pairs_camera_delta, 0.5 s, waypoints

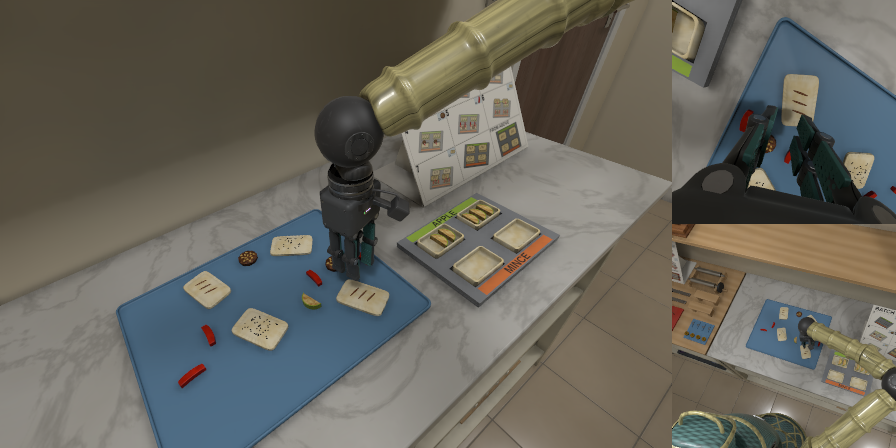R 29 59 588, 6 76 65, -62 54 -57, 29. Base. Camera 499, -6 -76 -65

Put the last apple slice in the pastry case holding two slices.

position x=-83 y=+42 z=-22 rotation rx=-0.7 ry=-5.9 rz=-4.4 | base forward=+0 left=+0 turn_left=+0.0
